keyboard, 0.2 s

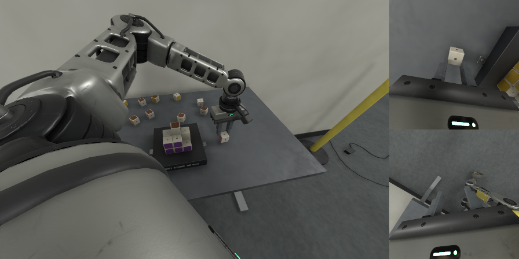R 441 236 -103, 0 100 0, -43 0 -90, 51. L 117 395 357, 1 100 -2, -97 1 -25, 30. Base. Head 46 47. Camera 1247, 0 73 68, 100 0 0

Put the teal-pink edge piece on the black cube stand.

L> a6 r41 w2 k5 l3 x10
